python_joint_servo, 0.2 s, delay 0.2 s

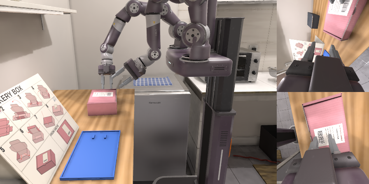R joints -8 44 29 78 -133 -34 55, 492 -37 1012, 1 41 -91, 100 3 2, 36. L joints -28 3 67 111 31 -56 -89, 416 108 1087, 81 5 -59, -59 -4 -81, 50. Torso joints 888. Base. Camera 328 1149 1378, -1 -95 -32, -100 2 -1
right.servo_j([-0.138, 0.774, 0.505, 1.364, -2.321, -0.591, 0.957])
right.gripper.move(0.036)
left.servo_j([-0.491, 0.059, 1.170, 1.942, 0.546, -0.970, -1.555])
left.gripper.move(0.050)
torso.move(0.888)
base.move(0.000, 0.000, 0.000)

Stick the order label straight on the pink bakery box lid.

right.servo_j([0.051, 0.775, 0.417, 1.344, -2.497, -0.755, 0.969])
right.gripper.move(0.045)
left.servo_j([-0.491, 0.059, 1.171, 1.942, 0.546, -0.970, -1.555])
